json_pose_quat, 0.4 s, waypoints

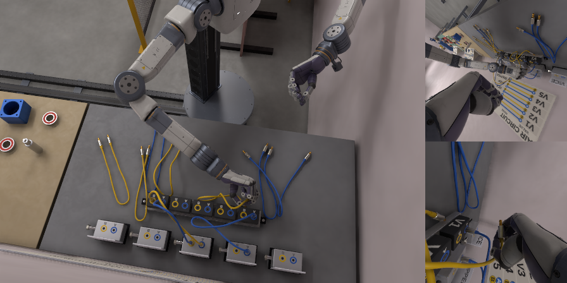R 607 -572 134, 75 -53 -39, 61 79 11, 0, tips 18 41 106, 19 52 108, 7 46 62, -10 44 55, -22 42 51. L 539 -250 332, 54 -84 4, 72 48 50, 0, tips 14 -46 122, 22 -51 126, 4 -49 125, -13 -51 122, -28 -53 109. Base. Camera 658 -797 1184, -26 29 -92, 76 65 -1
{"right": {"position": [0.607, -0.572, 0.134], "rotation": [0.537, 0.297, 0.778, -0.136], "gripper": 0.000, "thumb": [0.018, 0.041, 0.106], "index": [0.019, 0.052, 0.108], "middle": [0.007, 0.046, 0.062], "ring": [-0.010, 0.044, 0.055], "little": [-0.022, 0.042, 0.051]}, "left": {"position": [0.539, -0.250, 0.332], "rotation": [0.699, 0.482, 0.500, -0.170], "gripper": 0.000, "thumb": [0.014, -0.046, 0.122], "index": [0.022, -0.051, 0.126], "middle": [0.004, -0.049, 0.125], "ring": [-0.013, -0.051, 0.122], "little": [-0.028, -0.053, 0.109]}, "base": [0.000, 0.000, 0.000]}

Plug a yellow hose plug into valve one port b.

{"right": {"position": [0.594, -0.594, 0.109], "rotation": [0.540, 0.281, 0.780, -0.143], "thumb": [0.019, 0.050, 0.100], "index": [0.021, 0.042, 0.101], "middle": [0.007, 0.045, 0.063], "ring": [-0.011, 0.044, 0.055], "little": [-0.021, 0.042, 0.051]}, "left": {"gripper": 0.001, "thumb": [0.019, -0.068, 0.111], "index": [0.019, -0.035, 0.119], "middle": [0.005, -0.044, 0.122], "ring": [-0.013, -0.052, 0.122], "little": [-0.027, -0.053, 0.109]}}
